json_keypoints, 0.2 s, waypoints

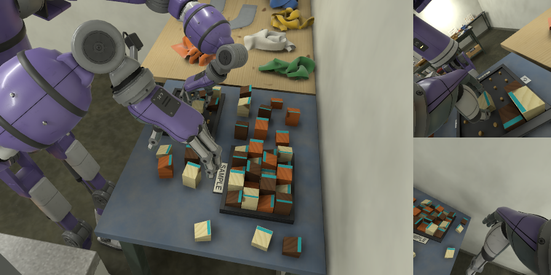R 562 -166 309, 0 0 -100, 100 0 0, 96, tips 15 -12 123, 21 106 124, 4 106 125, -13 107 122. L 422 259 54, 0 0 -100, 99 15 0, 33, tips 15 -23 124, 23 -71 125, 7 -71 125, -10 -43 56. Base. Camera 732 -508 730, -24 66 -71, 94 34 -1
{"right": {"points": [562.3, -165.6, 428.7, 504.5, -165.7, 308.6, 620.5, -165.6, 308.8], "thumb": [14.9, -12.0, 123.1], "index": [21.1, 105.6, 124.2], "middle": [3.9, 106.3, 125.3], "ring": [-12.6, 106.7, 121.6]}, "left": {"points": [422.6, 258.1, 173.7, 448.4, 262.6, 53.6, 396.2, 254.6, 53.7], "thumb": [14.8, -22.9, 124.2], "index": [23.3, -70.6, 125.2], "middle": [6.7, -70.8, 125.0], "ring": [-10.1, -43.0, 55.7]}, "base": [0.0, 0.0, 0.000]}

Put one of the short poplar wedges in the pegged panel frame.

{"right": {"points": [562.3, -165.7, 428.6, 504.4, -165.7, 308.5, 620.4, -165.6, 308.7]}, "left": {"points": [423.8, 257.5, 170.7, 442.1, 260.9, 50.7, 405.0, 255.2, 50.7], "thumb": [16.9, -47.8, 117.2], "index": [21.8, -57.7, 122.1], "middle": [6.2, -58.9, 121.1]}}
